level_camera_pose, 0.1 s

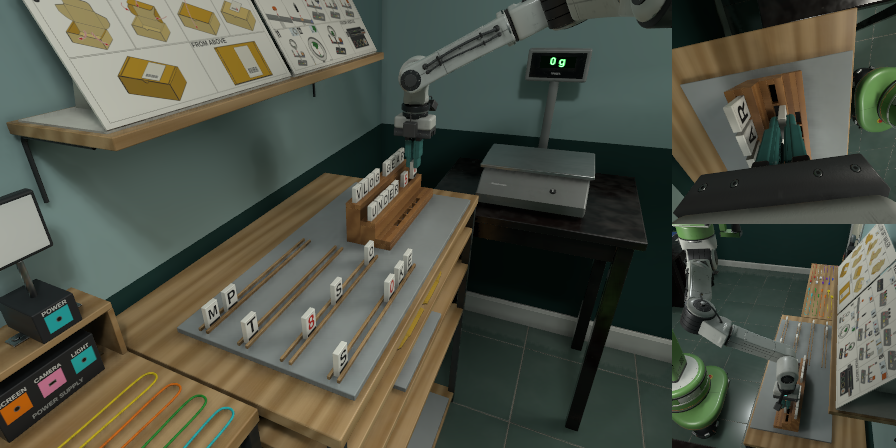R 188 394 1104, 0 100 0, 89 0 -46, 9. Base. Camera 520, -2 46 89, 100 4 0
R547598526500600500589500454009 B500500500

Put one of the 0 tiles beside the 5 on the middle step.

R544599527500600500589500454000
